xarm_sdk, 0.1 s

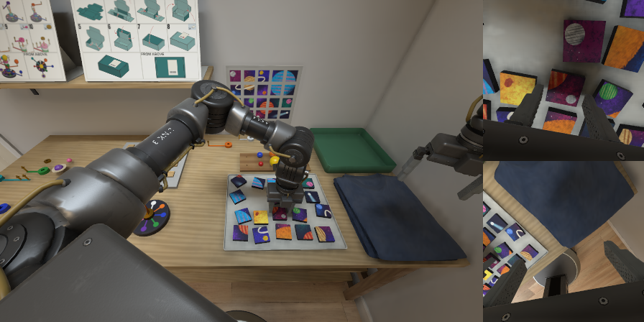R 589 -232 271, 0 0 -100, 0 -100 0, 110. L 500 87 43, 0 0 -100, 45 -89 0, 56. Base. Head 29 43. Camera 123 40 609, 64 35 -68, 48 -88 0
right.set_servo_cartesian([588.9, -231.8, 270.8, 180.0, 0.0, 0.0])
right.set_gripper_position(850)
left.set_servo_cartesian([499.5, 87.2, 43.0, -180.0, 0.1, 26.8])
left.set_gripper_position(432)
base.move(0.0, 0.0, 0.0)
head.move(28.6, 43.0)

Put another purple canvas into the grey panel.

right.set_servo_cartesian([589.0, -232.5, 270.5, 180.0, 0.0, 0.0])
left.set_servo_cartesian([499.7, 87.2, 37.8, -180.0, 0.1, 26.7])
